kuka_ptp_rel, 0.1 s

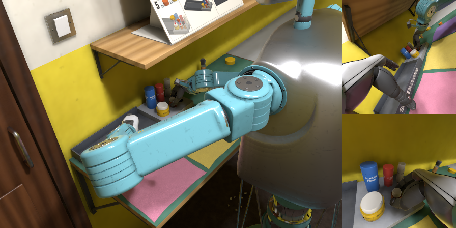R joints 36 11 -52 93 -14 -80 111, 562 -55 56, 43 37 -83, 68 -73 3, 25, tips 15 25 125, 21 65 126, 4 66 125. L joints 98 75 -125 117 15 -3 61, 459 244 117, 27 -26 -93, -68 63 -37, 96, tips 15 12 123, 21 -106 124, 4 -106 125. Torso joints 336. Base. Camera -217 738 813, 57 -57 -60, -75 -66 -9

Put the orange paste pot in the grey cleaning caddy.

R: PTP_REL {A1 0.02, A2 0.03, A3 0.04, A4 0.20, A5 0.04, A6 -0.16, A7 -0.08}
R: GRIP(27.0)
R: SET_middle({middle_x -0.1, middle_y 1.1, middle_z 0.1})
